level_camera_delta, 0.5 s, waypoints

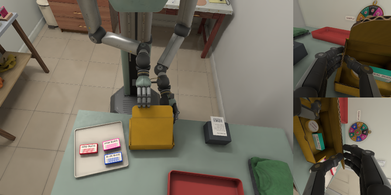R 27 733 418, 4 41 -91, 0 -91 -41, 0, tips 0 -6 141, 23 10 144, 0 11 144, -23 11 145. L 182 826 374, 19 23 -96, -98 -1 -19, 0, tips 0 11 144, 23 -3 146, 0 -5 146, -23 -6 147. Base. Camera 942, 5 84 53, 100 -6 0

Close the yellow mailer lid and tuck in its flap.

R497503495498495500514t500489504i500504502m500504502r500504502 L500500499500500500500t500483491i500507497m500505498r500513494 B500500500
